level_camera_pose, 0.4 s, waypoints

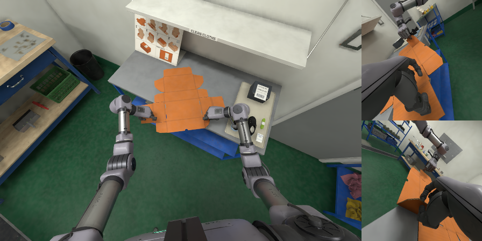R 172 739 298, -26 96 14, -96 -27 4, 0, tips 15 38 108, 21 50 109, 5 45 63, -12 42 56, -28 39 51. L -211 761 302, 11 99 1, -99 11 -5, 27, tips 15 -17 108, 24 -75 109, 5 -44 74, -11 -40 66, -27 -38 60. Base. Head -8 69. Camera 788, 0 93 36, 100 0 0
R543685324474596514404473504000t500500500i500500500m500500500r500500500l500500500 L447690326511599501401511495027t500500500i500500500m500500500r500500500l500500500 B500500500 E500500

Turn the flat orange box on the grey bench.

R545685326474596513404473502000t504519488i499482486 L447690325510599500401510497027m500500499
